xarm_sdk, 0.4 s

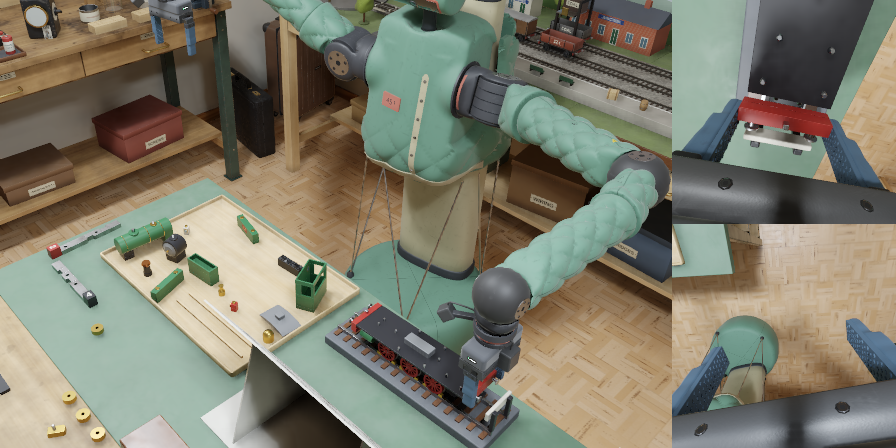R 558 -448 330, 0 0 -100, 0 -100 0, 110. L 877 636 98, 0 1 -100, -99 12 0, 76. Base. Camera 1679 924 1047, -64 -49 -60, -61 79 1
right.set_servo_cartesian([558.5, -448.2, 330.4, -180.0, 0.1, 0.0])
right.set_gripper_position(850)
left.set_servo_cartesian([876.6, 636.2, 97.9, 179.8, 0.3, -97.0])
left.set_gripper_position(584)
base.move(0.0, 0.0, 0.0)

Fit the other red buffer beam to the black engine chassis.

right.set_servo_cartesian([558.4, -448.1, 330.5, -180.0, 0.2, 0.0])
left.set_servo_cartesian([875.3, 633.3, 88.8, 180.1, -0.4, -97.0])
left.set_gripper_position(506)
